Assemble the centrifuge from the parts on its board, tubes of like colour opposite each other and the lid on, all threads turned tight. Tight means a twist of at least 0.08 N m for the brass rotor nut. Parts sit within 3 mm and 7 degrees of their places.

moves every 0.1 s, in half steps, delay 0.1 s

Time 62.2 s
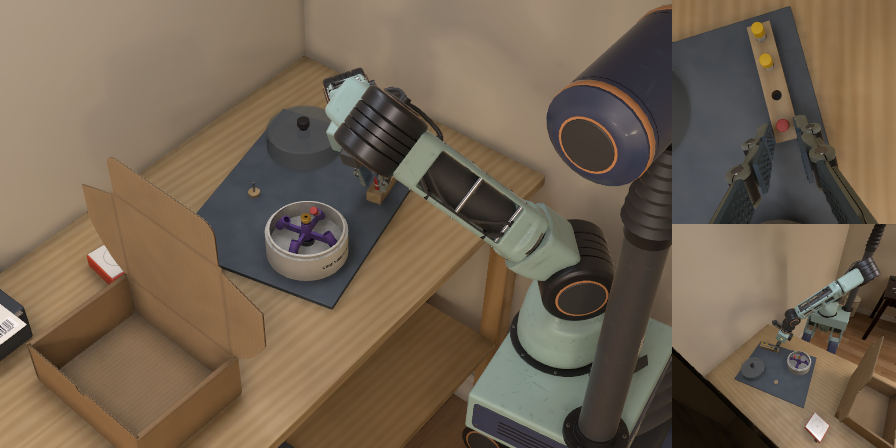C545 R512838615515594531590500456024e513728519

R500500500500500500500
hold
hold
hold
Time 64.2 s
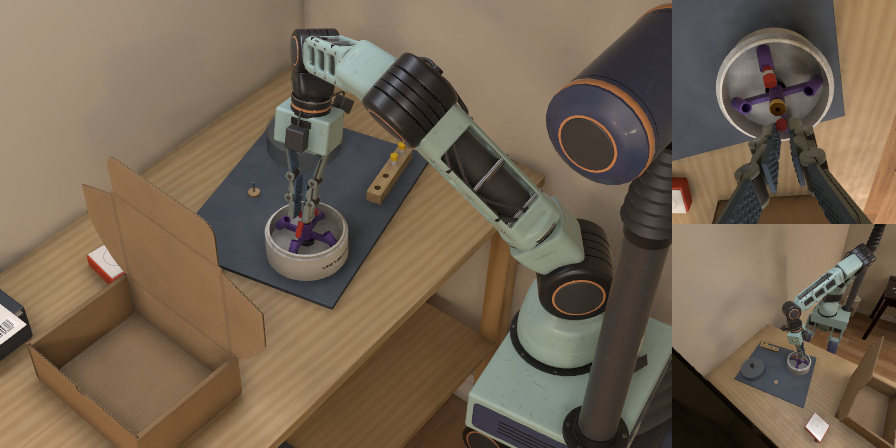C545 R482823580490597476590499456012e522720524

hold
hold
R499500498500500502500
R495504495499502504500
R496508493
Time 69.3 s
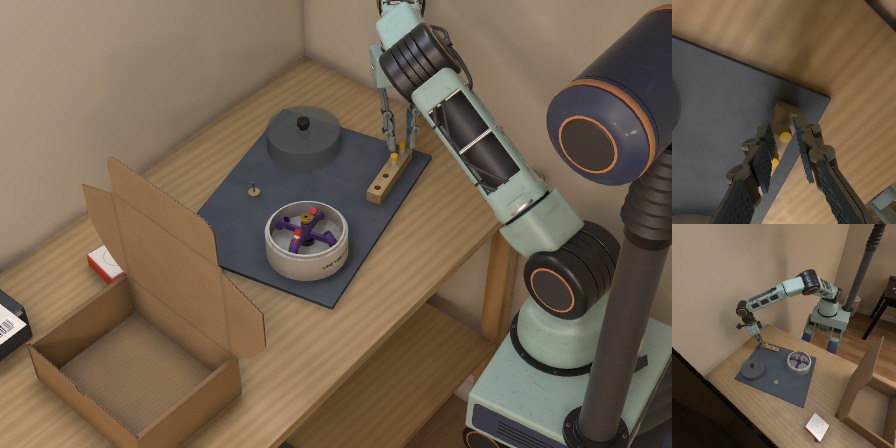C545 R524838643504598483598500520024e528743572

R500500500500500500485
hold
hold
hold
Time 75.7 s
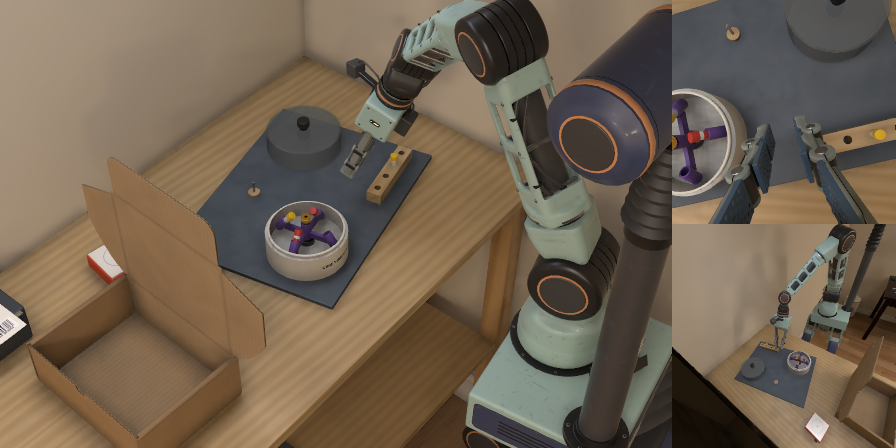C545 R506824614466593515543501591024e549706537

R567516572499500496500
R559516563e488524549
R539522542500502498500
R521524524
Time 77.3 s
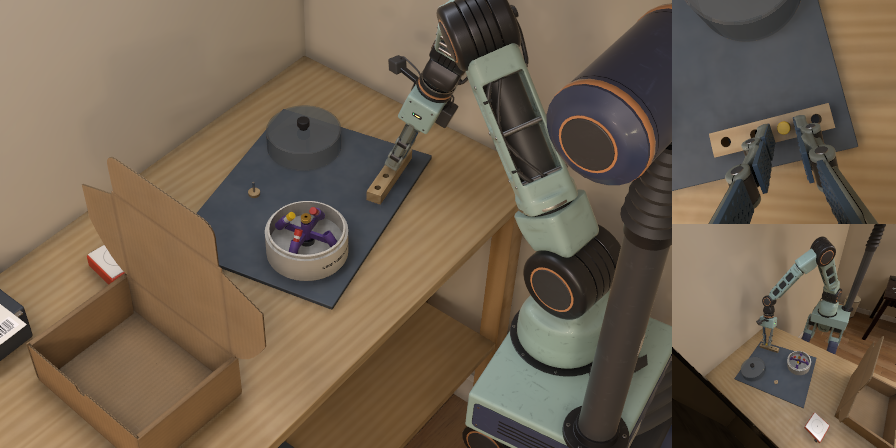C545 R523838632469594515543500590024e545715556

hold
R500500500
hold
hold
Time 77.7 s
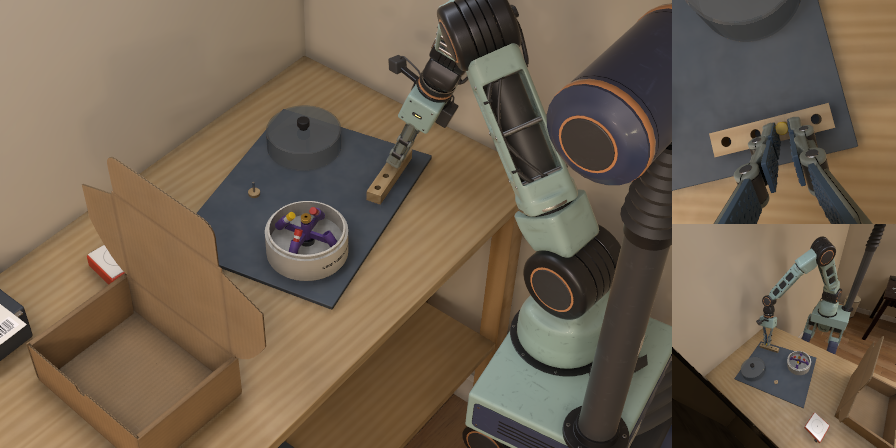C545 R523838632469594515543500590012e545715556

hold
R500500500500500500497
R500500500500500500497
R500500500500500500505
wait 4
R500474502
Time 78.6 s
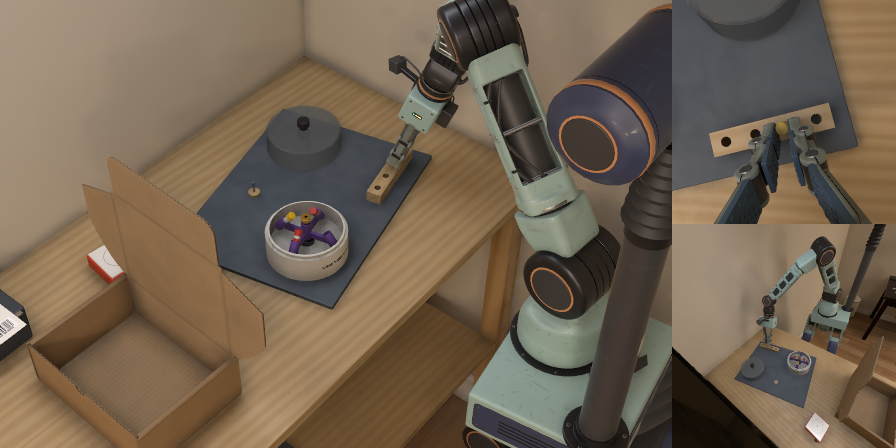C545 R523838632469594515543500590012e545715556

R497450497
R479444475497500493500
R461452450492500484500
R445462429489500477500
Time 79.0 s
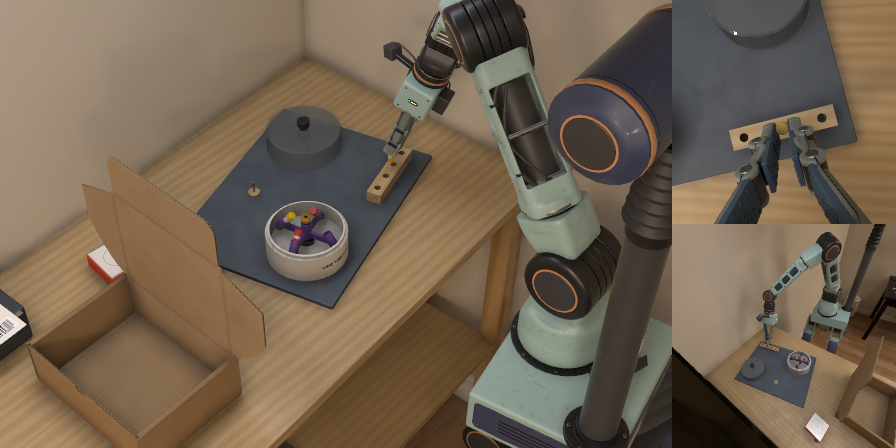C545 R520828629472595513543500590012e546712550

R437470417488500472500e456498434
R434474414486500472500e453506439
R433474412486500472500e453512448
R436476413486500474500e455516454
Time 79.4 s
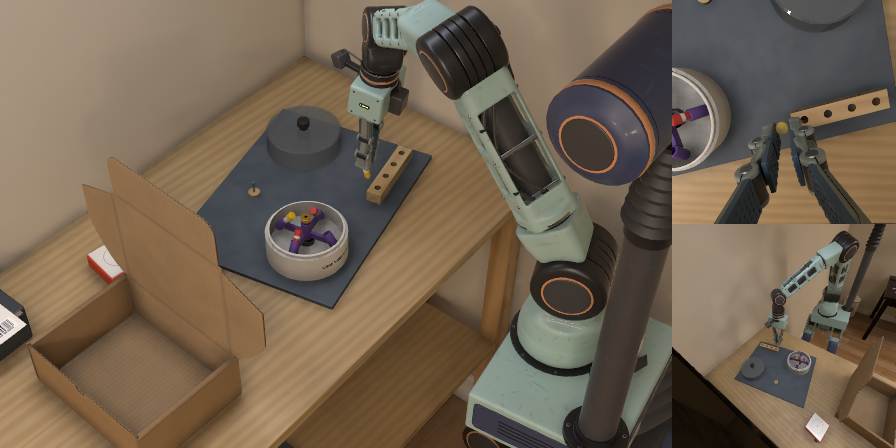C545 R507821611492600504543500590012e538711536

R436476413486500474500
R436476415486500474500
R436480415486500474500
R446500425487500476500
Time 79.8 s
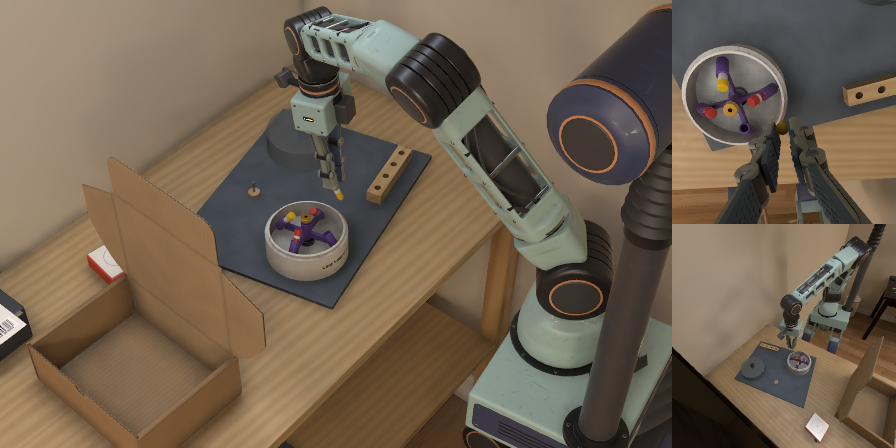C545 R493816592512599495543500590012e529715527

R458522443490500483500
R476536470494500492500
R492538490
R500524500
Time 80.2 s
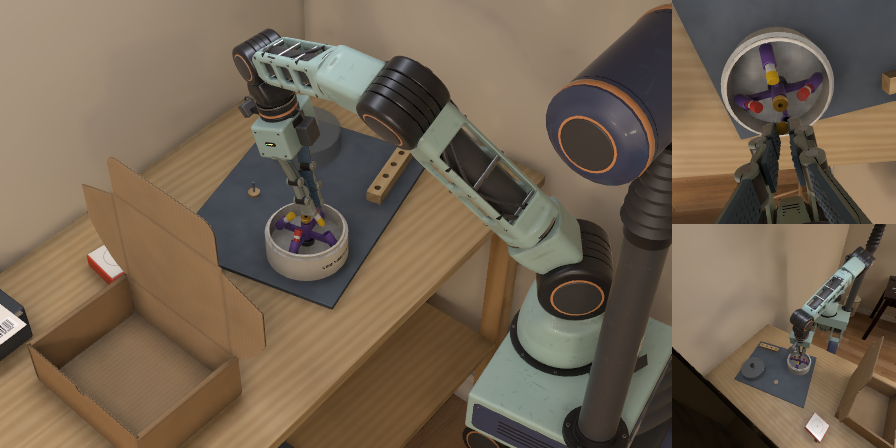C545 R486820581523597489543500590012e520722525

hold
R500500500500500500500
hold
hold
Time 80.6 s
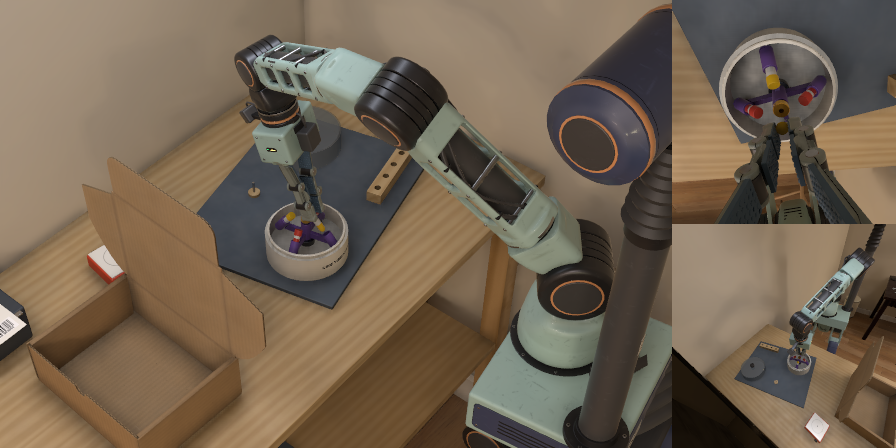C545 R486822582523597489543500590012e519722525

R503502503498500500500
R506506501496502501500e493506503
R506510499e496506501
R509514496
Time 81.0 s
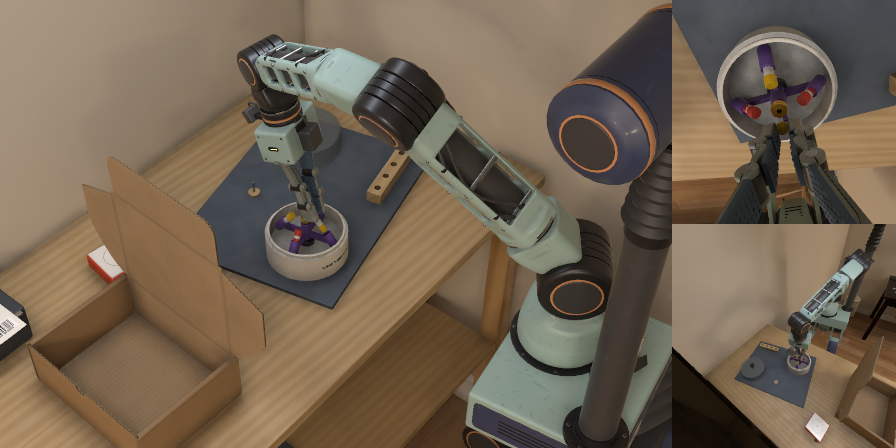C545 R487823582523596487544502590012e518723526

R514520495
R516524494
R514520493
R510514494
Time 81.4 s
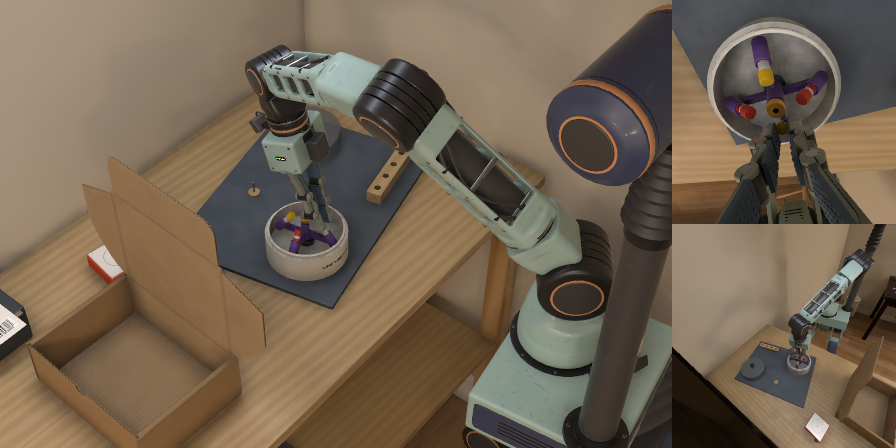C545 R489828581523596487544502590012e518723525

R505508497
hold
hold
R502500500500500498512
hold
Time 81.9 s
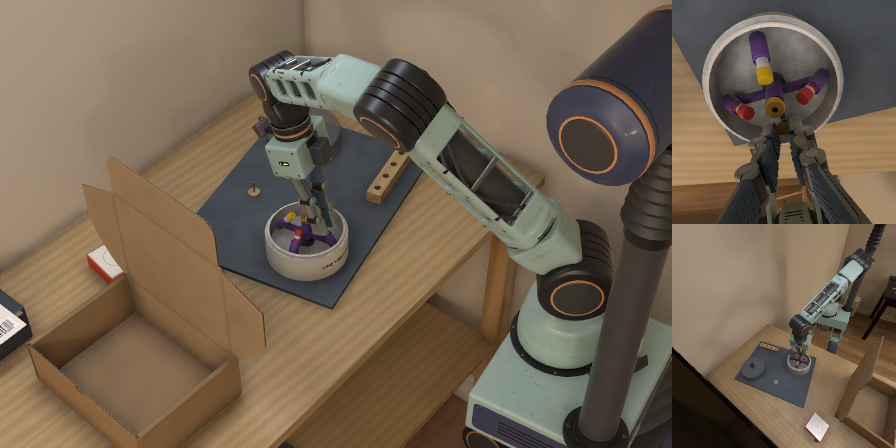C545 R490829580522597487544502590012e519723525

R500500500
hold
hold
hold
R495474503
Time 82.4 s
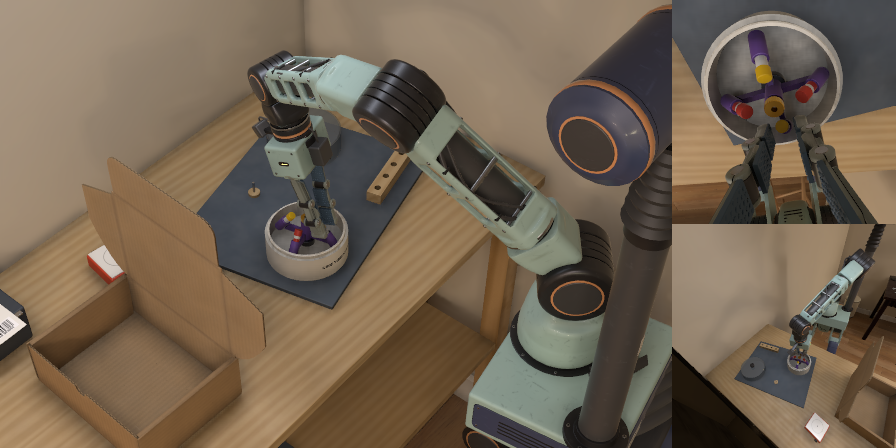C545 R490829580523596487544502590024e518723525

R489448512500500502500
R489454547503500507500
R488476584506500510514
R488494604505500512500
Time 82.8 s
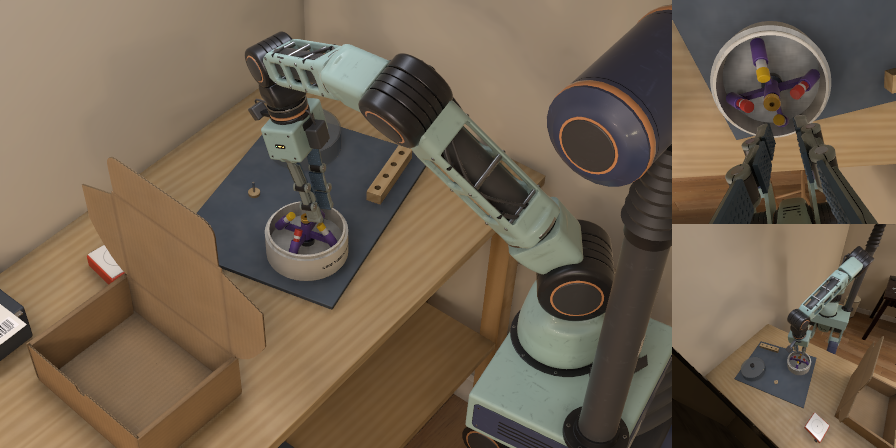C545 R489821584521597488544502590024e520722527

R487502608507500512500e486530558
R489506608507500512500e488532559
R487506608509500514500e493532564
R488506610509500514500e500534568
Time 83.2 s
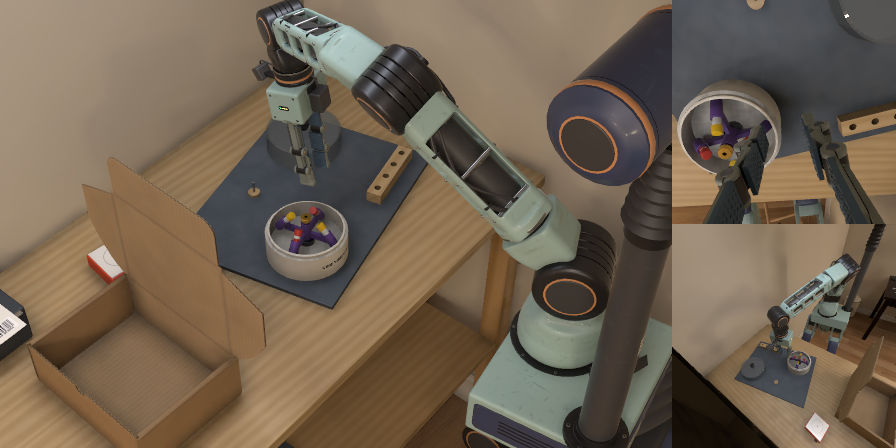C545 R486821608513599492544501590038e518728540

R487506608509500514500e504538569
R486506610509500514500e508542572
R487506608509500514500e511546575
R488508602509500514500e514546571
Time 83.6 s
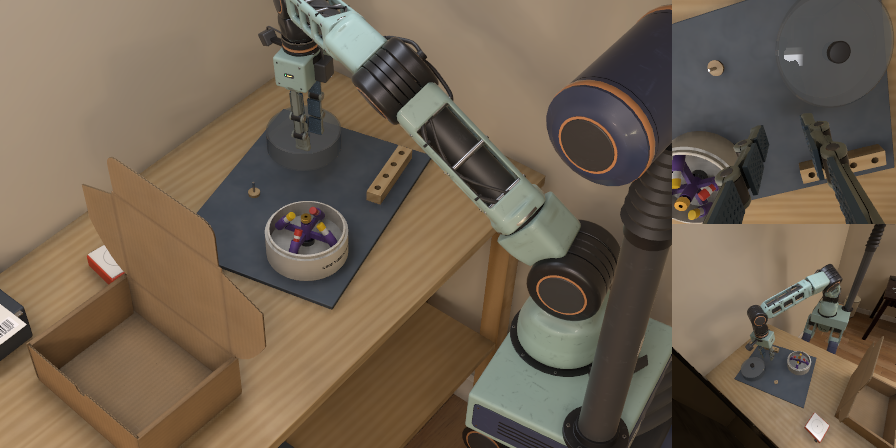C545 R483822632503600498544501590038e518737556

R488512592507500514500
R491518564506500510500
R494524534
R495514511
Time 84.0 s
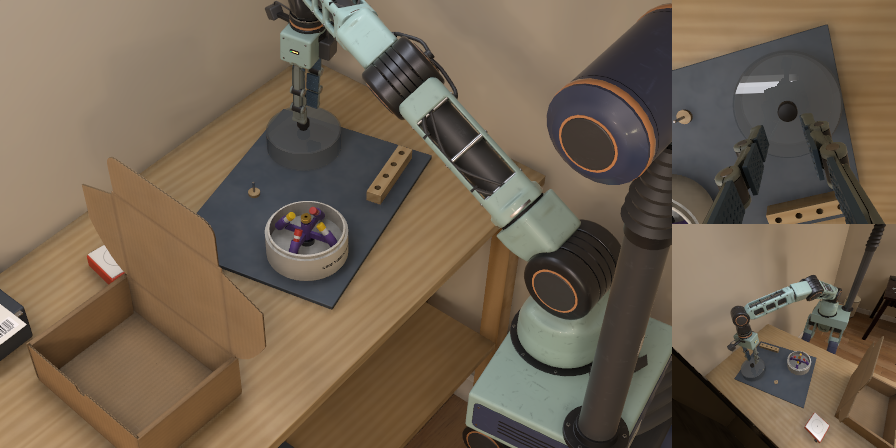C545 R481824651495600502544500590038e522748571

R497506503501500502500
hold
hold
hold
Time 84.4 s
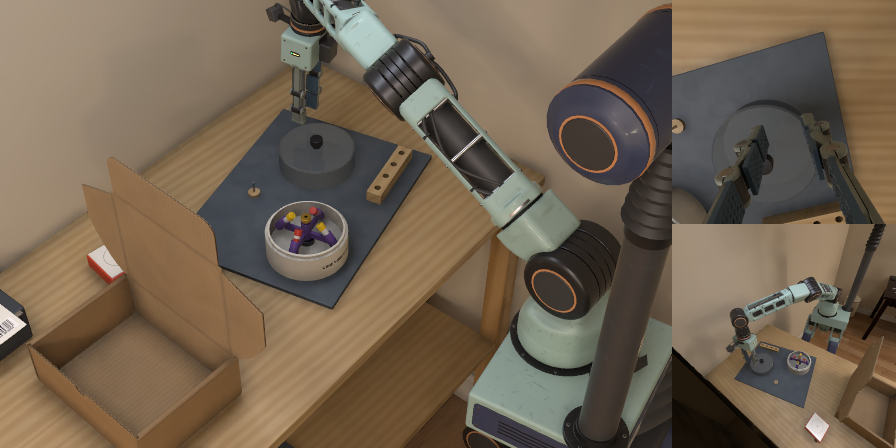C545 R481826653493600503544500590038e522749572

R509500481499500498500
R515498462497500495500
R520496451497500493500
R523498448498500491500
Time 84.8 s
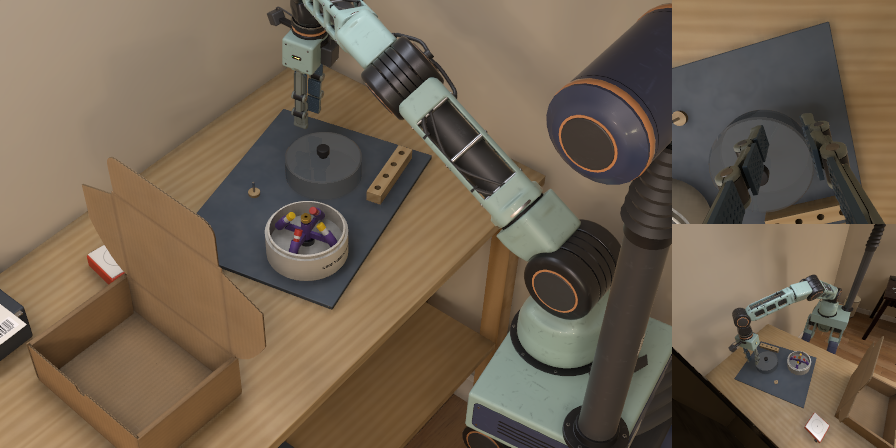C545 R482826649495600502544500590038e521745568

R518500457497500493500
R513498470497500495500
R507500487
hold
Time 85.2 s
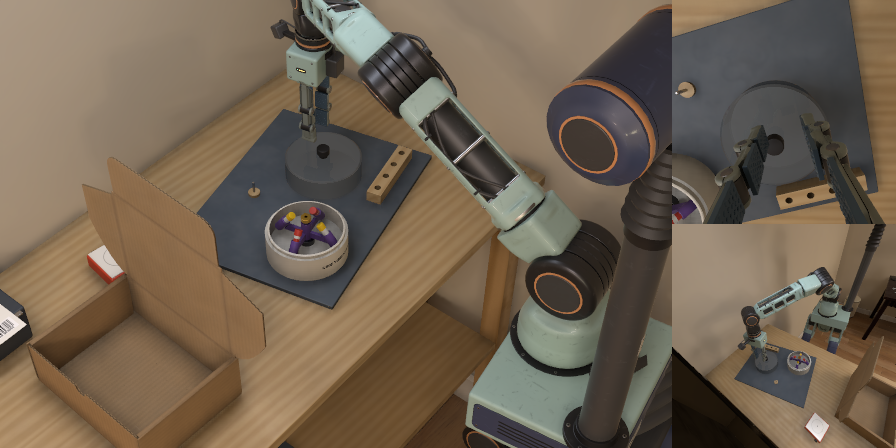C545 R486826639499600501544500590038e520738560

hold
R500500500
R501498496
R508492483
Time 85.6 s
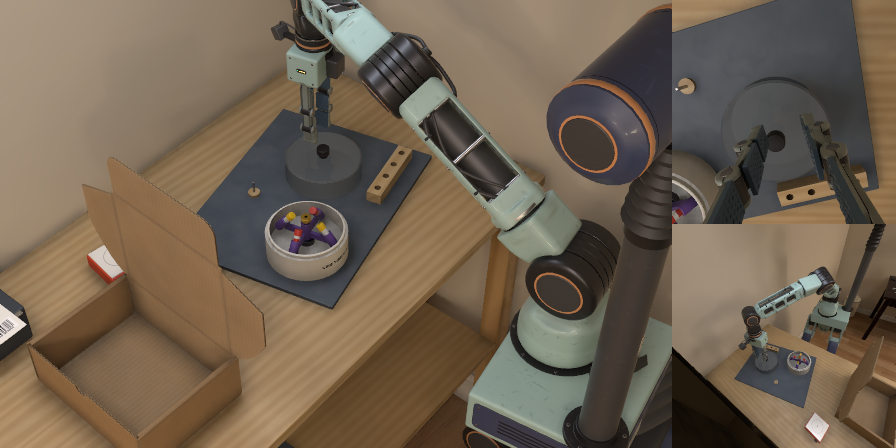C545 R486826639500600500544500590038e520738560

R515488471
R513496472
R509510481
R504512491
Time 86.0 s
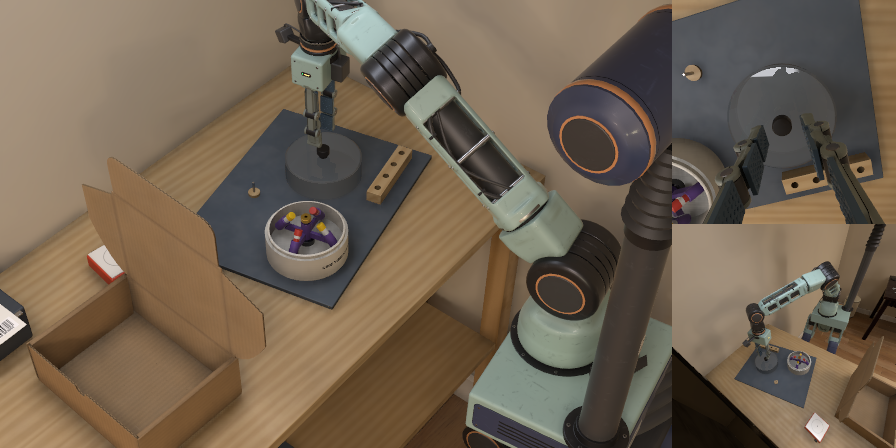C545 R488825634499600500544500590038e521733556

R501502496
Re492506498
hold
hold
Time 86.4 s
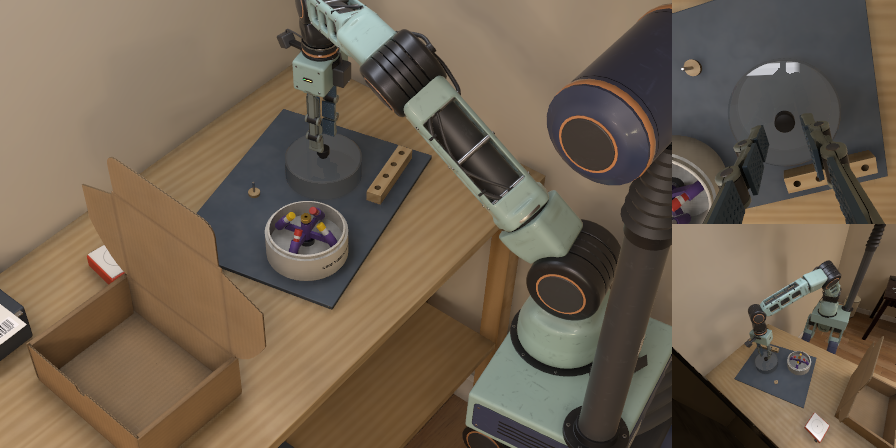C545 R489826633500600500544500590038e520733554

R502518500
R501532502
R500536502
R500528500
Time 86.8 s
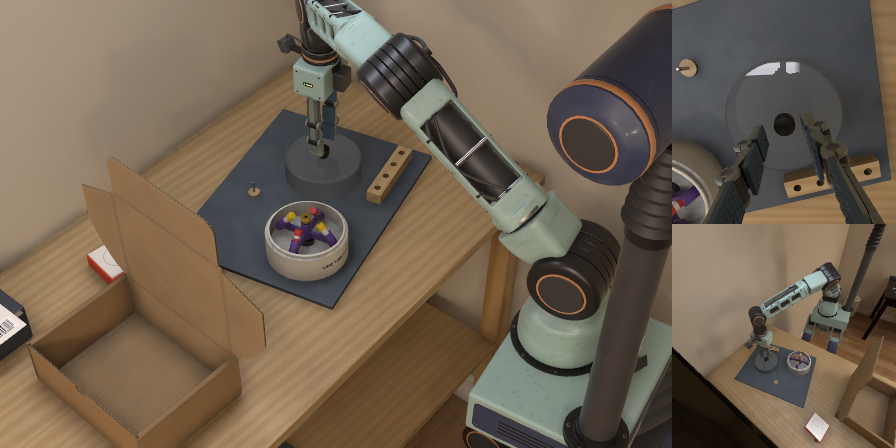C545 R489829633500600500544500590038e519735555

hold
R500504500
hold
R500500500500500500479
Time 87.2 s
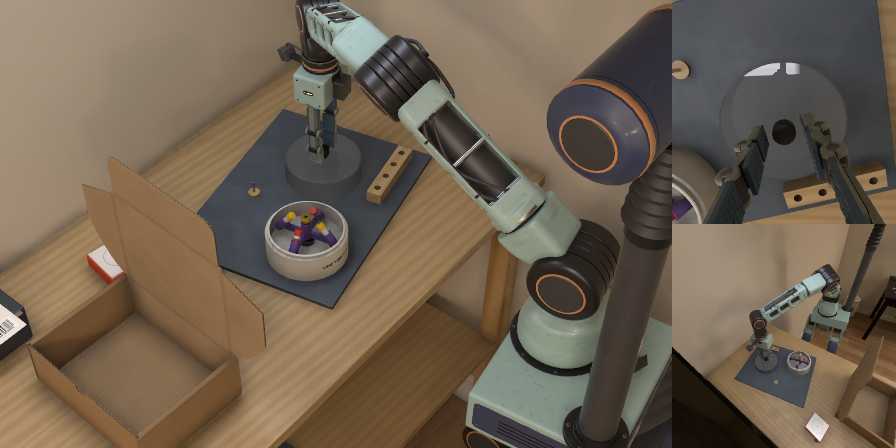C545 R489833633500600500544500590038e519736556

hold
hold
R500500500
hold
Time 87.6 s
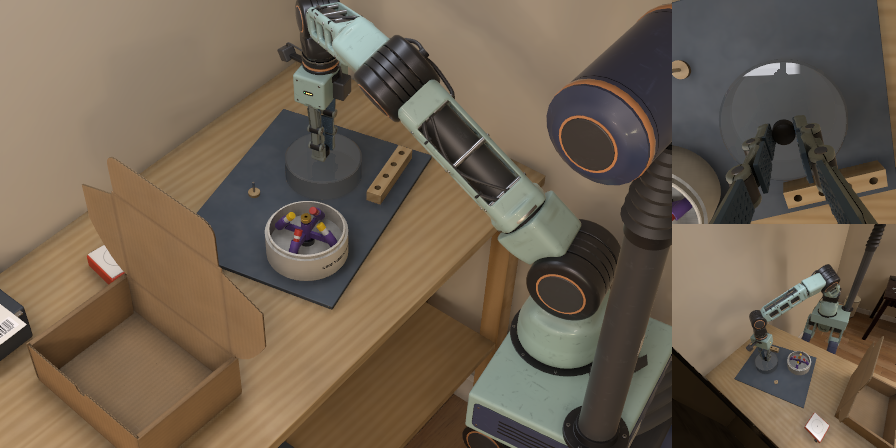C545 R489833633500600500544500590023e519736556

hold
R500500500500500500493
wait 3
R500500500500500500504
hold
hold
R499472496
R498442489
R496418472
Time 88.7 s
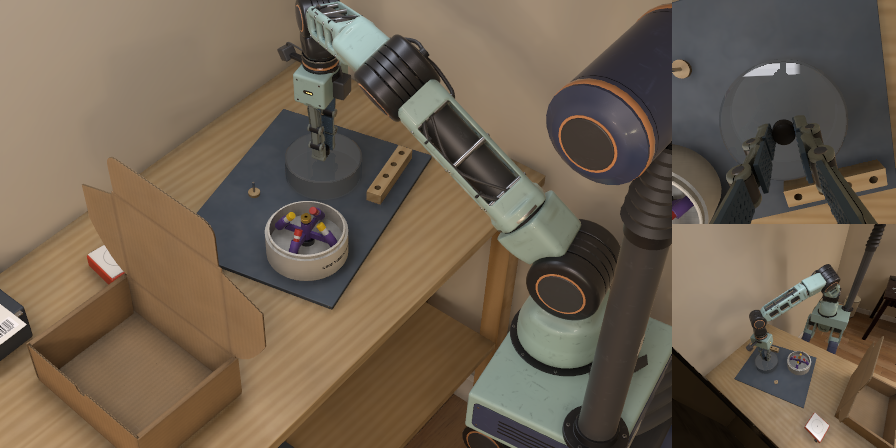C545 R489831633500600500544500590023e519735555

R494416449
R491428424
R489446409e518450424
R489464401
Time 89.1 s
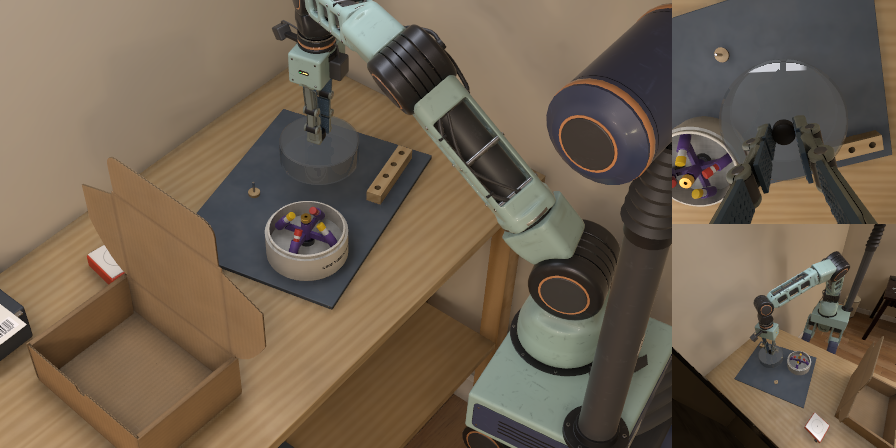C545 R488814622499600500544500590023e524724545

R488476394
R487482392
R488490396500500498500
R489510407
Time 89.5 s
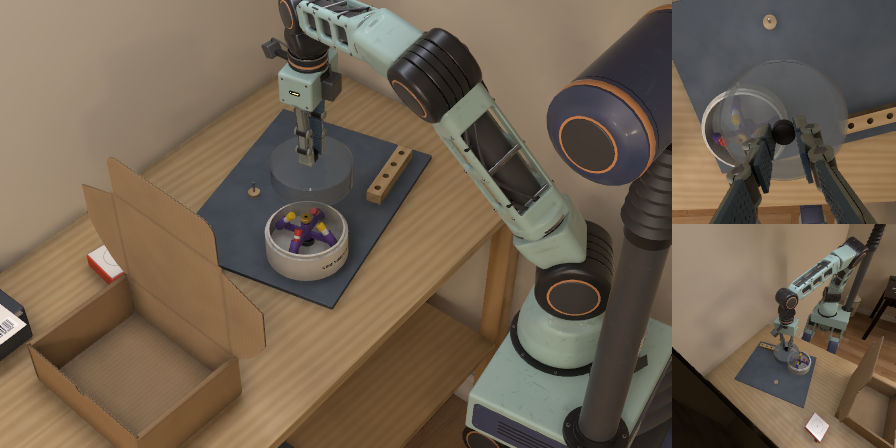C545 R485808599499600501544500590023e530714528

R491530424
R495540460e496500481
R497538487e485508494
R500522500e489506502
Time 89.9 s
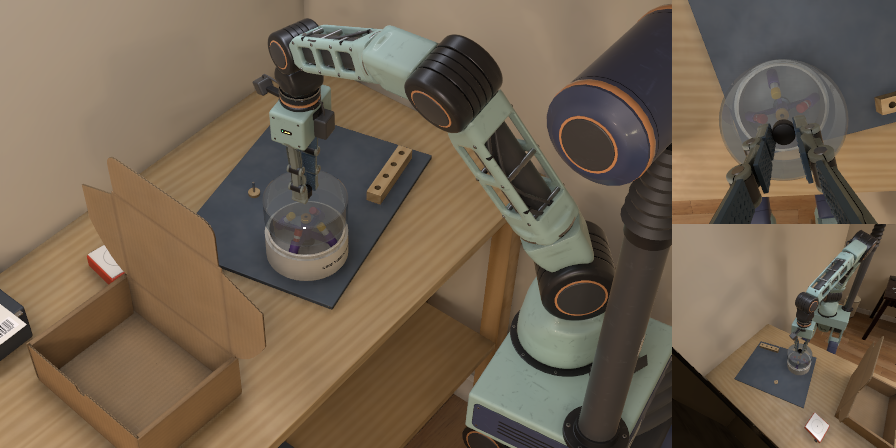C545 R484813583500600501544499590023e534710519

R501506502e498502501
hold
hold
R499504498
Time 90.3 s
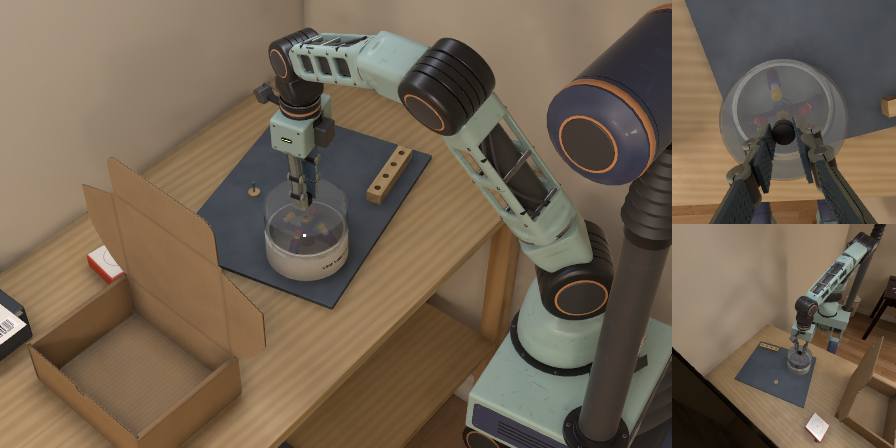C545 R484816583500600501544499590023e532711520

R499510498500500502500
R500514500
R500512500
R500514500
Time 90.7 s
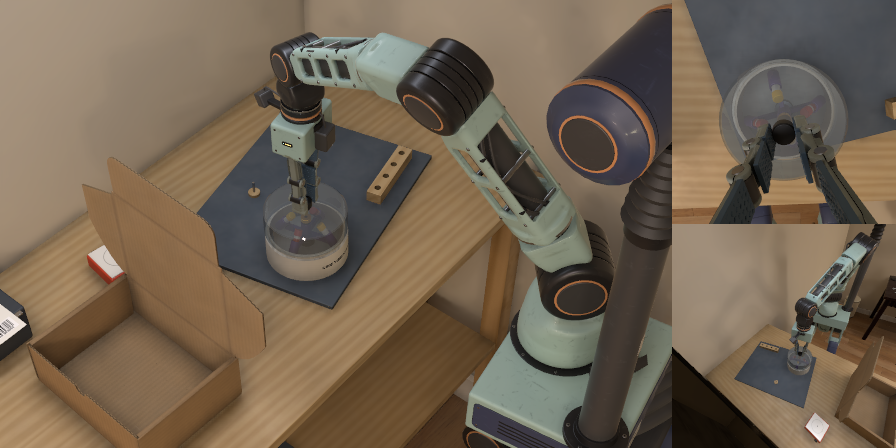C545 R484819583499600500544500590023e532712520

R500514500
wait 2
R500502500
hold
R500502500500500500517
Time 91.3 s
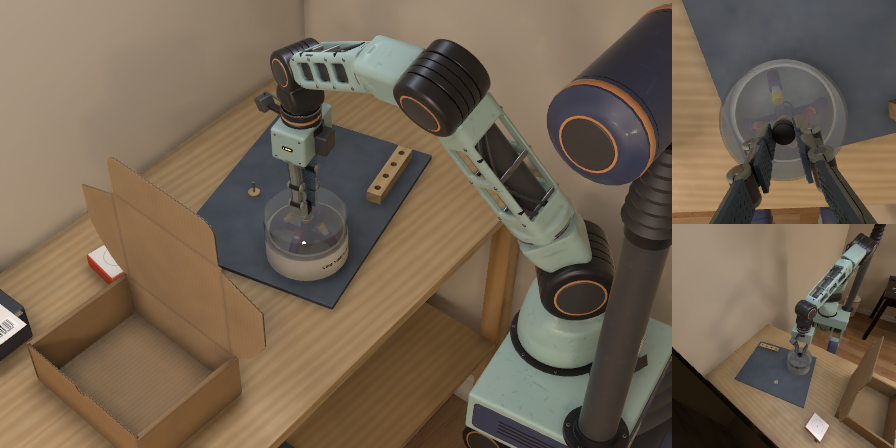C545 R483821583499600500544500590023e531712520

hold
hold
hold
hold
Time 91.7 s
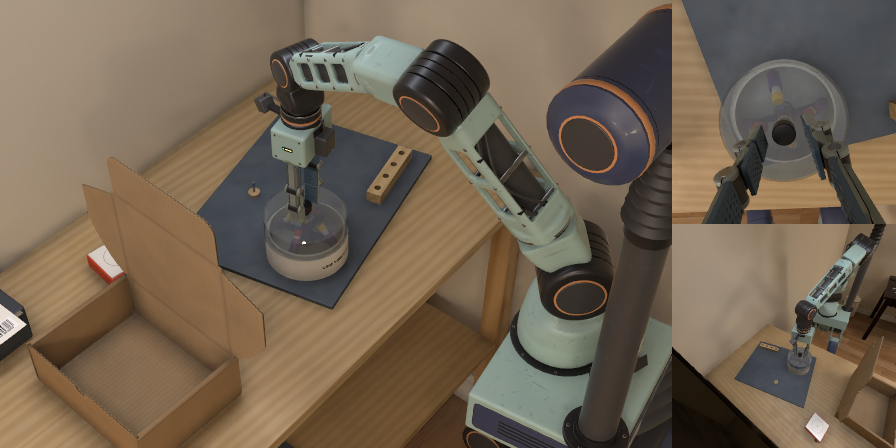C545 R483821583500600500544500590040e531712520

hold
R500486500
R500462500
R500438500
R500422500
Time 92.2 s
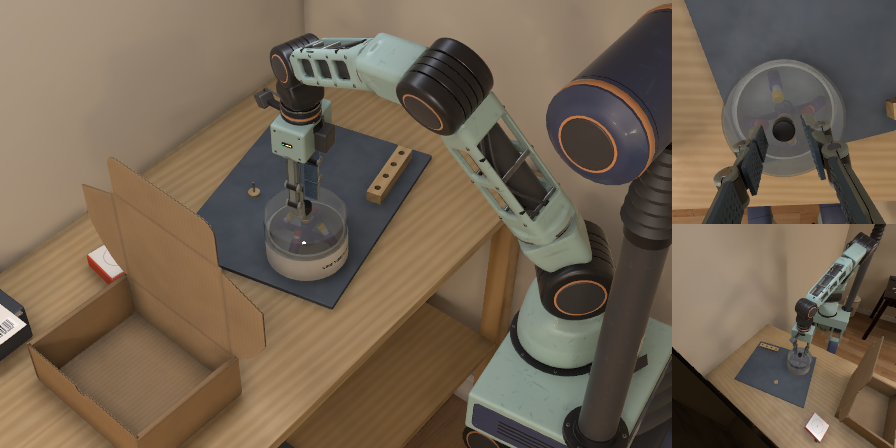C545 R483817583499600500544500590040e532711520

R500428500
R500448500e514492493
R500470500
hold
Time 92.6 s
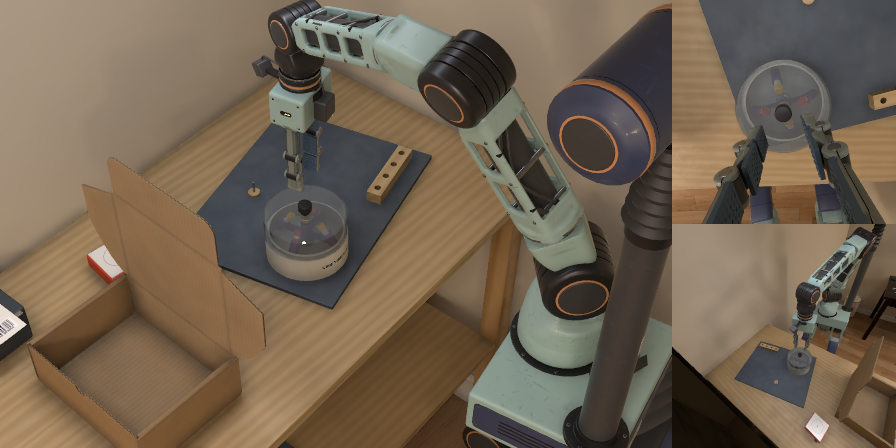C545 R484802583499600500544500590040e538708519

hold
hold
hold
hold
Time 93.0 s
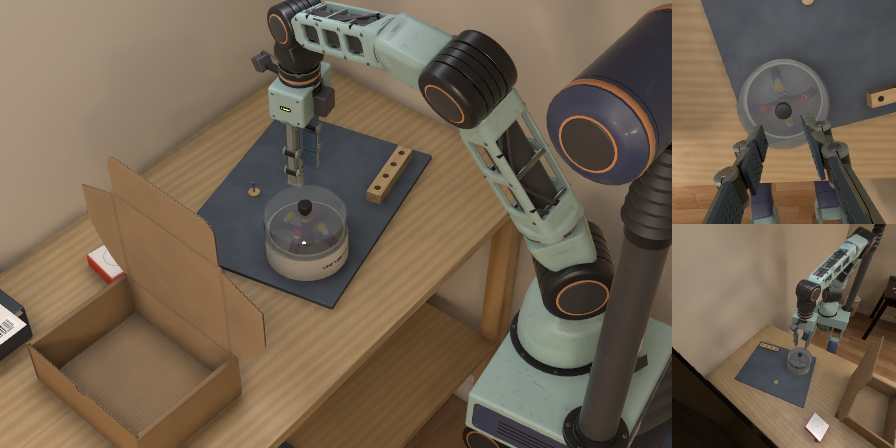C545 R484801583500600500544500590040e538708519

hold
hold
hold
hold
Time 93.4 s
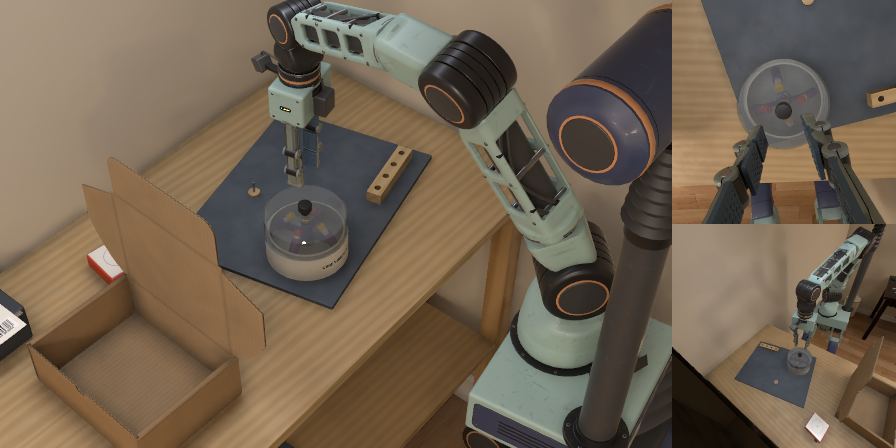C545 R484801583500600500544500590040e538708519

hold
hold
hold
hold
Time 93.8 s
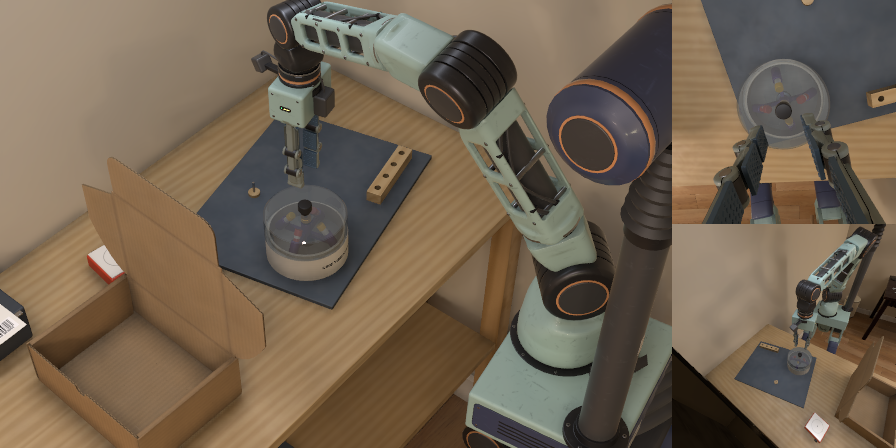C545 R484801583500600500544500590040e538708519

done
